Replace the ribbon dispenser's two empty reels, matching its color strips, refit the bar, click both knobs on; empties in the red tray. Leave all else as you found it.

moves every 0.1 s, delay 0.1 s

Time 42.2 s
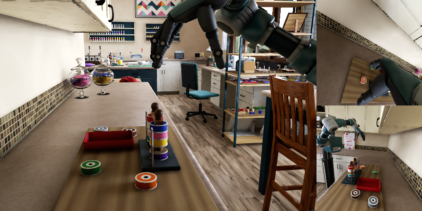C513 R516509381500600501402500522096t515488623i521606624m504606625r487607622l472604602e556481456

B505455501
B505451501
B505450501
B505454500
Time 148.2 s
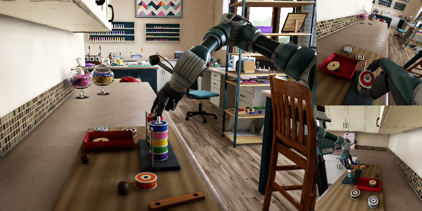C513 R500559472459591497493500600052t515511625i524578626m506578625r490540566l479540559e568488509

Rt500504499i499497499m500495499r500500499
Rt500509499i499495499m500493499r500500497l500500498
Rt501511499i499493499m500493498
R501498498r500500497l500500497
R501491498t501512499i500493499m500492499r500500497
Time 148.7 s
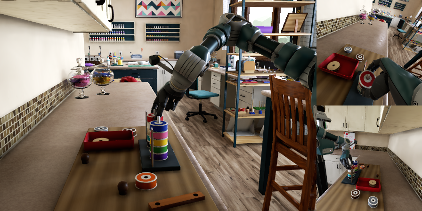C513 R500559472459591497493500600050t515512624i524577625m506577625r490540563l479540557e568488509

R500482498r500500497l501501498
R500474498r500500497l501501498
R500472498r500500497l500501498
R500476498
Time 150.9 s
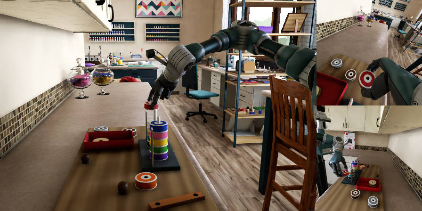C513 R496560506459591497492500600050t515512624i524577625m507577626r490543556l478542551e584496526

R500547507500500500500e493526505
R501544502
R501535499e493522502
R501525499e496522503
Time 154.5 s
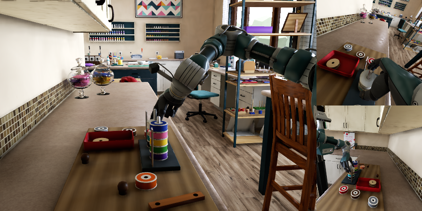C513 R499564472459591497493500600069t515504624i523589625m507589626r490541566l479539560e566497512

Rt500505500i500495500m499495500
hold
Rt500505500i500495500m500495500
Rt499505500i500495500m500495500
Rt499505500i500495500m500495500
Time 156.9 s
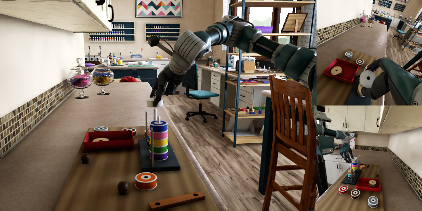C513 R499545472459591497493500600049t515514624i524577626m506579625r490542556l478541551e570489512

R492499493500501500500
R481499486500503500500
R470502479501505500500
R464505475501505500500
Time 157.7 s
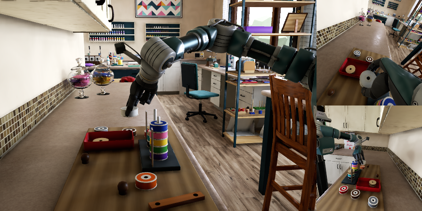C513 R476553457460592502505500600049t515514624i524577626m506579625r490542556l478541551e552496488

R477539483500506501500
R483543487501506501500
R489543491501505501500
R494541494500504501500
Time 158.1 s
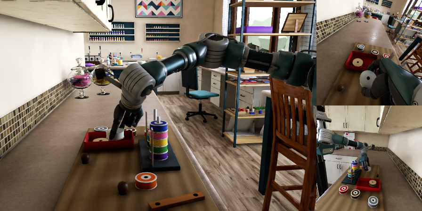C513 R468571452460591506514499599049t515514624i524577626m506579625r490542556l478541551e544509476

R498533497500504500500
R500525499500503500500
R501517498
R502512499
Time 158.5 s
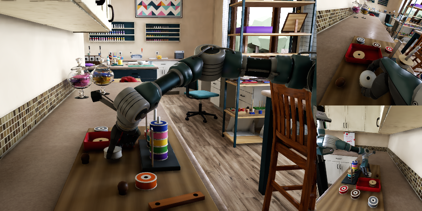C513 R467583451460591508518500598049t515514624i524577626m506579625r490542556l478541551e543517472

hold
R501501500
hold
hold
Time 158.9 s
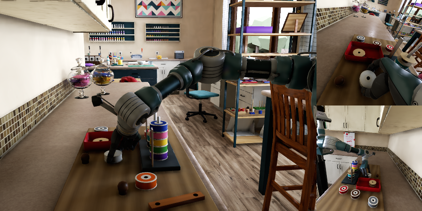C513 R467585451460591507518500598050t515513624i524577626m506578625r490542556l478541551e543517472

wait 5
Rt500506500i500497500m500497500
Rt501500500i500499500m500499500
R501499499t500499500i500501500m500501500
R501497499t500499500i500502500m500502500
R501488499t500499500i500503500m500503500
R501477500t500498500i500503500m500503500
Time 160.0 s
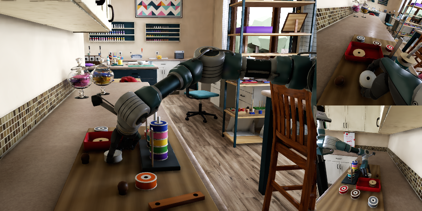C513 R467583451460591508518500598054t515511625i524580626m506581625r490542556l478541551e543516473

R503465501500498499500t500493500i500509500m500508500r500499504l500499501
R507458502500496498500l500498505
R512454506500495497500r500497504
R518455511500494496500r500499505
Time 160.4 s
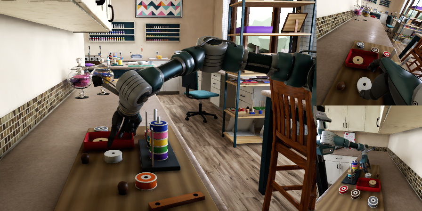C513 R470566453462592506513500599068t515505625i524588626m506588625r490540560l478539555e545506478

R525459515500494496500r500500504l501500502
R530465518499494497500r500501503l501500502
R535473521499494497500r500500502e524476536
R538481523500495496500r500500502l500500502
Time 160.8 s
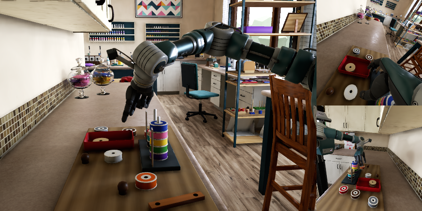C513 R482551461466594501504500600069t515504625i524588626m506588625r490540565l479539558e554494492

R540492524500495496500
R539505523500494496500
R531521518500494496500
R520533511500495497500
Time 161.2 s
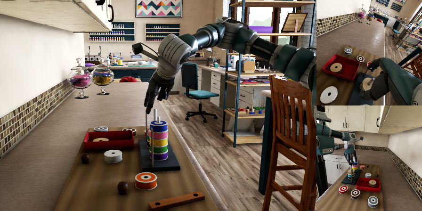C513 R497553471470596499496500600069t515504625i524588626m506588625r490540566l478539559e565492507

R510538504500497498500
R504536500
R501528499
R501519499
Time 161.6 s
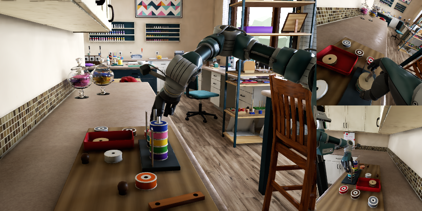C513 R499568472472596498493500600069t515504625i524588626m506588625r490540566l478539559e563499510

R501509499
hold
hold
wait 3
Rt500502500m500497500
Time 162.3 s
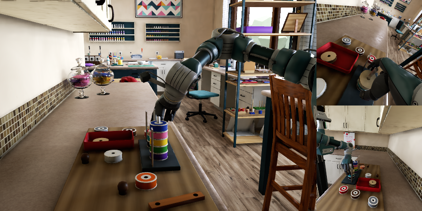C513 R499570472472596498493500600069t515504625i524588626m506588625r490540566l478539559e563500510

Rt500504500i500497500m500495500
Rt500504500m500495500
Rt500504500m500495500
Rt500504500i500497500m500495500
Rt500504500i500497500m500495500
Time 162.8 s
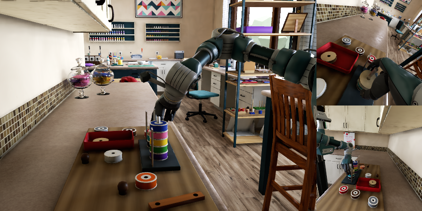C513 R499570472472596498493500600060t515509625i524586626m506582625r490540566l478539559e563500510

Rt500504500i500497500m500495500
Rt500504500i500496500m500495500
Rt500504500i500496500m500495500
Rt500504500i500496500m500495500
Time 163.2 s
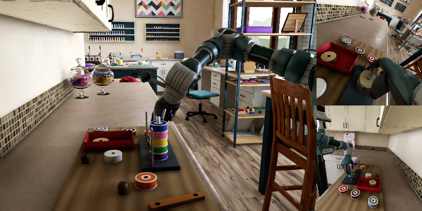C513 R499570472472596498493500600050t515514625i524581626m506576625r490540566l478539559e563500510

Rt500504500i500494500m500499500
Rt500499500
Ri500494500
Rt500503499i500498499m500497499
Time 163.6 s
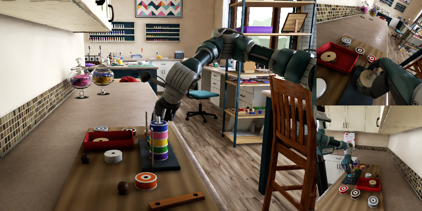C513 R499570472472596498493500600046t515515625i524576626m506575626r490540566l478539559e563500510

Rt500509499i500496499m500495499r500500498l501500498
Rr500500497
R501498498m500495499r500500497l501501497
R501490498i499496500r500500497
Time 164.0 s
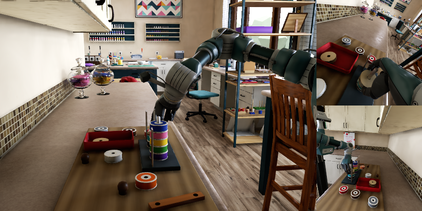C513 R499570472472596498493500600043t515517624i524575625m506575626r490540564l479539557e563500510

R501479498i499495499r500500497l500500498
R501469498500500500500t501505500r500500497l500500498
R501464498
R500462498r500501498l500501498
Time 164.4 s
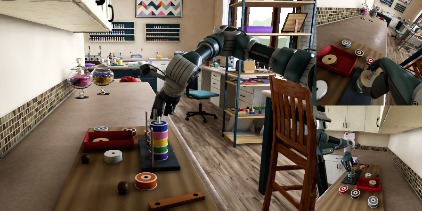C513 R500561472473596498493500600042t515517624i524575625m506573625r490540560l479540554e565495510

R500464498
R500471498
R500480499t501506499r500501498l500501499
R501490499
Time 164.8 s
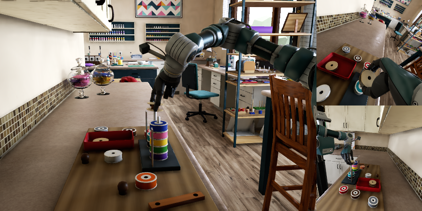C513 R500547472472596498493500600041t515517625i524575625m506571625r490541559l478541553e567490509

R501496499
hold
hold
hold
R494495501501496500500t501507499m500499500r500501499
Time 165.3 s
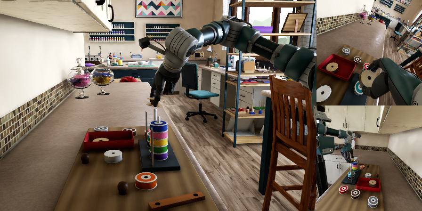C513 R500546472473596498493500600040t515518624i524575625m506571625r490542557l478542552e568490509

R485492505502492500500t501508499i500493499m500498500l500500499e502496500
R475497509503488499500
R468505510503485499500
R465513511503484499500
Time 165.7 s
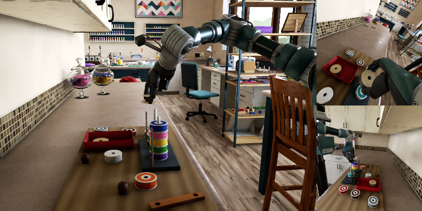C513 R492545475474597497480497598040t515518624i524574625m507571625r490542557l478542551e567490509

R465516511504483499500
R467520511504483499500
R469522510504483500500
R472526509504483500500
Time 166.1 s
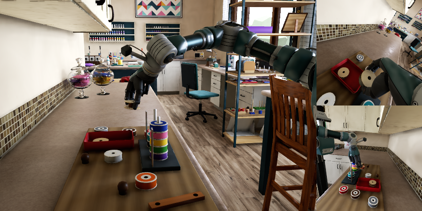C513 R477552480477597496457494590040t515518624i524574625m507571625r490542557l478542551e564496509

R476530507503483500500
R481532505503484499500
R487531504503486499500
R493525501502489500500
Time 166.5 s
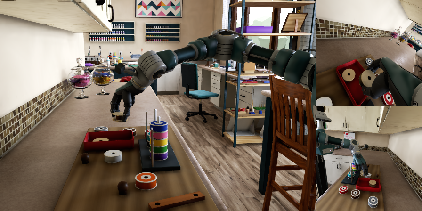C513 R467565483480598495437491577040t515518624i524574625m507571625r490542557l478542551e562504510

R498517500501493501500
R501509499501496500500
hold
hold
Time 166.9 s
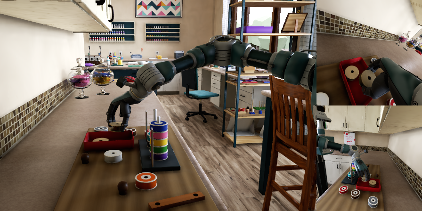C513 R465571484481598495430490570040t515518624i524574625m507571625r490542557l478542551e562507511

hold
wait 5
R501508496501495498500
R501518495502490496500
R501524496502491497500
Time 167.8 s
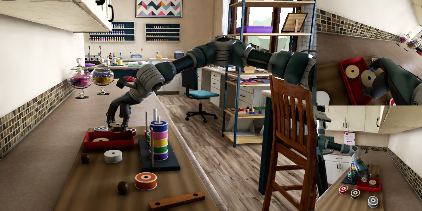C513 R466574483483598495426491567040t515518624i524574625m507571625r490542557l478542551e562508511

R500524498501495499500
R501520498
R501514498
R502507498e498502498
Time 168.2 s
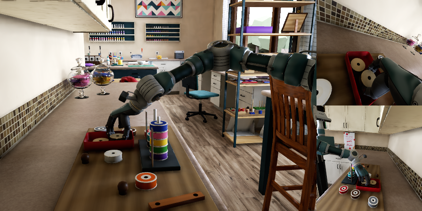C513 R465583482486599495422492562040t515518624i524574625m507571625r490542557l478542551e561513511

hold
R501502499
hold
hold
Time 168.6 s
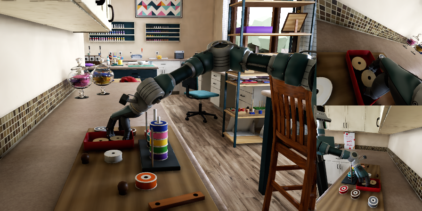C513 R465584482486599495422492562039t516518624i524574625m507571625r490542557l478542551e560512511

R501500499t500506500i499496500
R501498499t500502500i500499500m500499500
R501497499t500499500i500501500m500501500
Rt500499500
R501497499t500498500i500501500m500502500
R501497499t500498500i500502500m500503500
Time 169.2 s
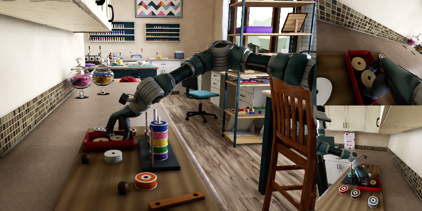C513 R465583482486599495422492562042t515516624i524576625m507572625r490542557l478542551e561512511

Rt500494500i500506500m500508500r500499501l500499501
R501496498t500489500i500511500m500515500r500499504l500500503
R501487498i499510500m500514500r500499504l501498505
R502476497499502500500l501499503
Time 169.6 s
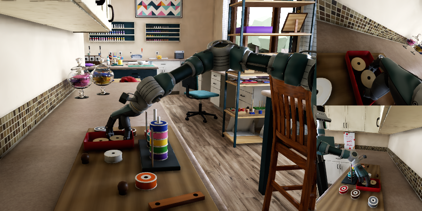C513 R465582482486599495422492562061t515508624i524585625m507583625r490541559l478541553e561510511

R505466489498508502500t500498500r500498504l501498504
R510462478498513503500i500501500l501499504
R514462466497515504500r500499503l501499503
R516467459497516504500r500500502l500500502
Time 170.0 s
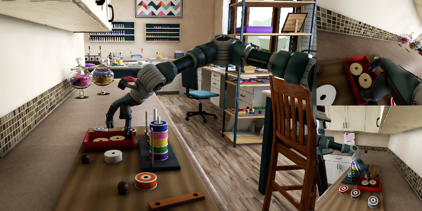C513 R468568477482598494431491572069t515505624i524588625m507589625r490539564l479539558e561503508

R518472456497516504500
R519476454497516503500r500501501
R520480453497516503500r500501501e487485468
R520483452497516504500
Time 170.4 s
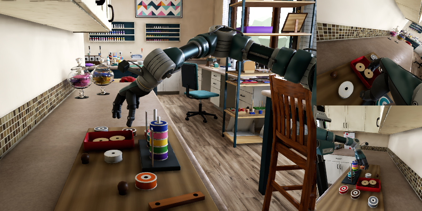C513 R476556458475597495450491586069t515505624i524589625m507589625r490540565l479539560e556496497

R521486450497516504500
R521489450496517504500
R521493449496517504500
R521497449497516503500
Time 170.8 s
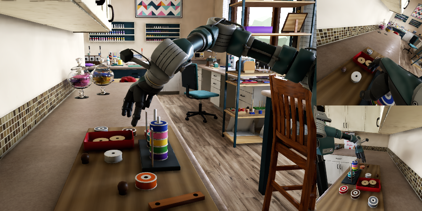C513 R484551438467594497473493596069t515505624i524589625m507589625r490540566l479539560e550493480

R521505450497516503500e488503453
R520514452497516504500e486519457
R517526459497516504500e485534464
R513538470496515504500e487539471
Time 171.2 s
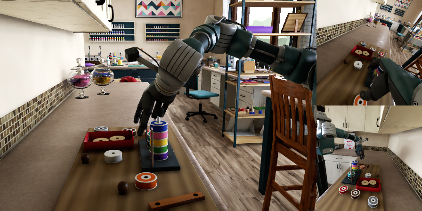C513 R493554418462593502496497600069t515505624i524589625m507589625r490540566l479539560e545500462

R507543484497510503500e490542484
R504542494499505501500e493539493
R502533500e496527497
R501522500e498519500
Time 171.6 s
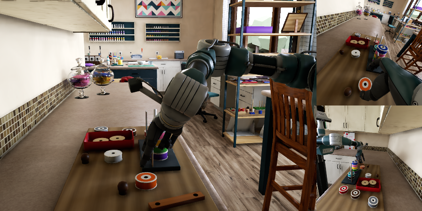C513 R495572412460592504510500599069t515505624i524589625m507589625r490540566l479539560e542515458

R501511500e499513502
hold
hold
hold
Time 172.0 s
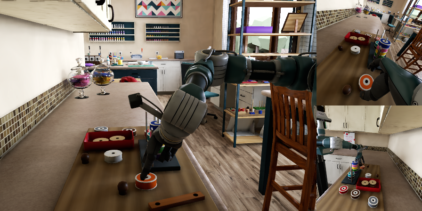C513 R495576412460591504510500600069t515505624i524589625m507589625r490540566l479539560e541518458

hold
R501510500e499513500
R501520500e499523501
R501522500
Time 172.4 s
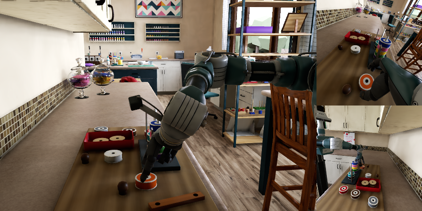C513 R495580412460592504510500600069t515505624i524589625m507589625r490540566l479539560e541523458

R501516500
R502508499500500501500
hold
hold
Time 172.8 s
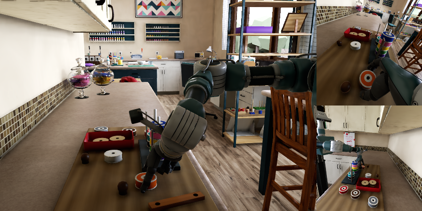C513 R495584412459591504510500600069t515505624i524589625m507589625r490540566l479539560e541526458

hold
hold
Rm499499501
hold
R501500500
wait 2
R501501500t500506500i500495500m500495500
hold
Ri500495500
Rt500505500i500495500m499495500
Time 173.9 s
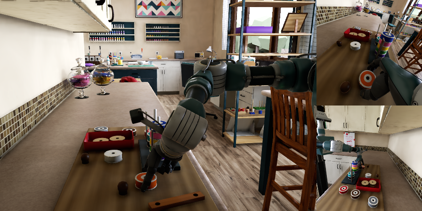C513 R495584412459591504510500600061t515509624i524584625m507586626r490540566l479539560e541526458

Ri500495500m499495500
Rt500504500i500495500m499495500
Rt500504500i500495500m500495500
Rt500499500i500500499m500495500
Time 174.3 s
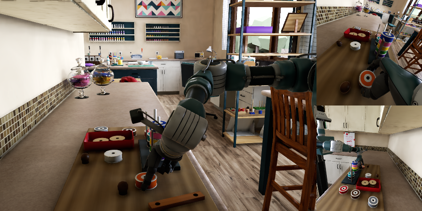C513 R495584412459591505510499600054t515513624i524579625m507583625r490540566l479539560e541526458

Ri500501500m500495500
Rm500495500
Rm499495500
Rm499495500
Rt500505500i500498500m499498499
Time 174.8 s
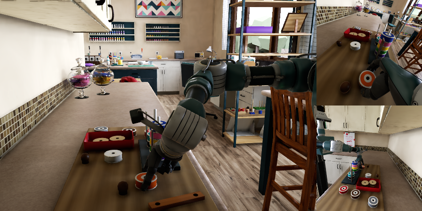C513 R495584412459591504510500600053t515511624i524580625m507578626r490540566l479539560e541526458

Rt500510500i500496500m500497499r500500498l500501498
Rt500513499i499494500m500495499r500500497l501500497
Ri499495499m500494499l501500497
R500497500t500512499i499494499m500492499r500500497l501500497
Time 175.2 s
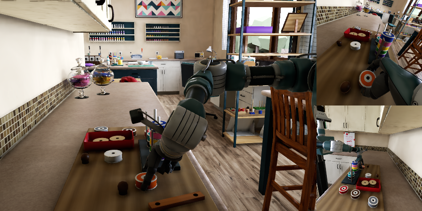C513 R495584412459591504510500600050t515514625i524578626m507579625r491540564l479539558e541526458

R500490500r500500497
R501485500l500500498
R502485500r499500497l500500498
R501489500
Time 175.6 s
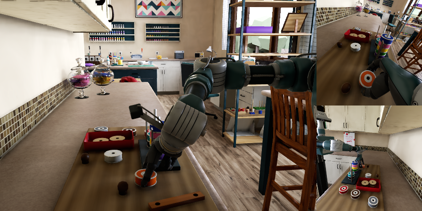C513 R495580412459591504510500600049t515514625i523578625m507578625r491540560l479539555e541523459

R500494500r500501497l500501498
hold
hold
Rr499501499l500501499
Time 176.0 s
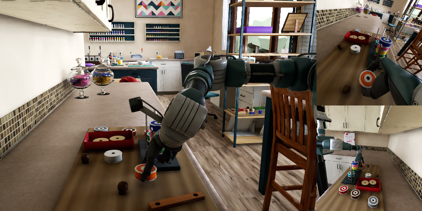C513 R495578412459591504510500600049t515514625i523578625m507578625r490541557l478541552e541522459

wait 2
R502490500500499500500t500512498r500501499l500501499
R501479500
R501466503500498500500e502477507
R501457507500498500500e504465509
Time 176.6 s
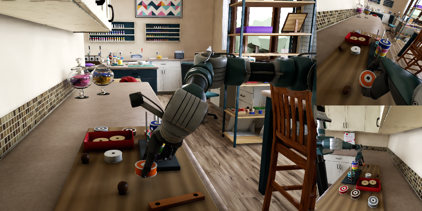C513 R495573412459591503509500600049t515514624i523578625m507578625r490542556l478542551e541517460

R502451513500498500500e507460515
R503452519500497500500e510459520
R503456527500497500500e514456525
R503461535500497500500e520451529
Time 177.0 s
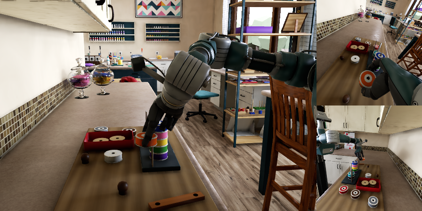C513 R495553419459591502504500600049t515514624i523578625m507578625r490542556l478542551e546499468

R504469542500497500500e526451532
R505478547500497500500e529458534
R505487550500498499500e528471537
R505493551500497499500e527479537
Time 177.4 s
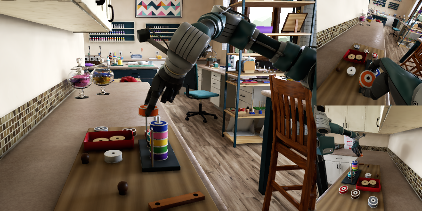C513 R497541437459591500500500600049t515514624i523578625m507578625r490542556l478542551e557481483

R505500551500497500500e526489539
R506504550500497500500
R506508547501497500500
R505510542501498500500
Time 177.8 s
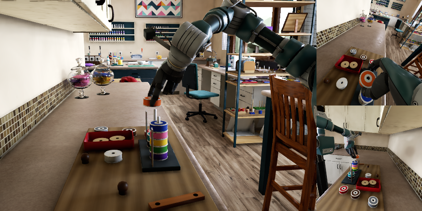C513 R498542459459591497495501600049t515514624i523578625m507578625r490542556l478542551e568479501

R504510531e512513528
R502507521500499500500
R501504510
hold
